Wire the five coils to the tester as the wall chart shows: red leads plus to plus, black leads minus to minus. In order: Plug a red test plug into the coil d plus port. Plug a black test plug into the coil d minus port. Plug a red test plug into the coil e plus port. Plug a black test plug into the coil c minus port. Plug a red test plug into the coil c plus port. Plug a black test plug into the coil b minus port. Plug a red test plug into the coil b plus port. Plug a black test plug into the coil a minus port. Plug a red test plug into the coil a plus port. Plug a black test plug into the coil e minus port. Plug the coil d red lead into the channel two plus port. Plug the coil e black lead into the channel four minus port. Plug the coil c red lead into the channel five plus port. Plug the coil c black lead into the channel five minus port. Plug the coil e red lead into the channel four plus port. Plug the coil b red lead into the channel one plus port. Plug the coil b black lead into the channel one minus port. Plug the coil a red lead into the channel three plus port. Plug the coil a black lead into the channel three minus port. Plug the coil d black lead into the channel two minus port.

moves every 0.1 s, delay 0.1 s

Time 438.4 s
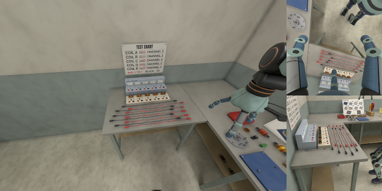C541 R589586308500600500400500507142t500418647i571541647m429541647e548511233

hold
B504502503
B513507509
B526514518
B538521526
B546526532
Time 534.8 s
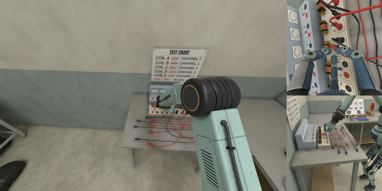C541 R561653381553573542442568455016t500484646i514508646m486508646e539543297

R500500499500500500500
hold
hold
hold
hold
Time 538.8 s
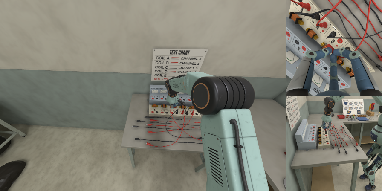C541 R560645382526595515405528487004t500484647i507502643m493502643e547543297

R501494499496520520500
R502494499498520520500
R502495499501521519500
R503496498504521519500
R504498497506520518500
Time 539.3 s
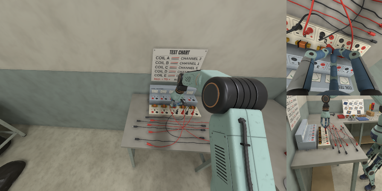C541 R559641381491599509404489527004t500484647i507502643m493502643e555544298

R505499497508521517500
R504499497510521516500
R504500497511520516500
R505500497511520516500
R505501497512521516500
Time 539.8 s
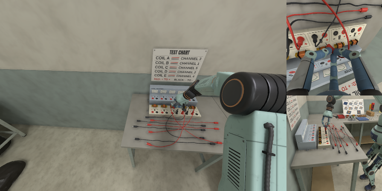C541 R560641381469589533429455554004t500484647i507502643m493502643e562538291

R504501497511521515500
R504504497510518513500
R503508497508514511500
R503513497505509507500
R502517498503505503500
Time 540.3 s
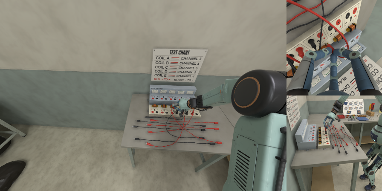C541 R562643380464572559462431561004t500484647i507502643m493502643e565534287

R501518498501502501500
R501515497
R501508498
hold
hold
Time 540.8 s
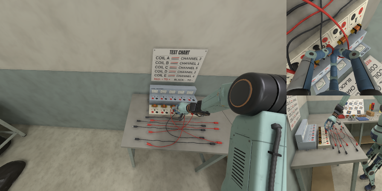C541 R563650379465571561465429561004t500484647i507502643m493502643e567538290

hold
hold
hold
hold
R498504500502500503500
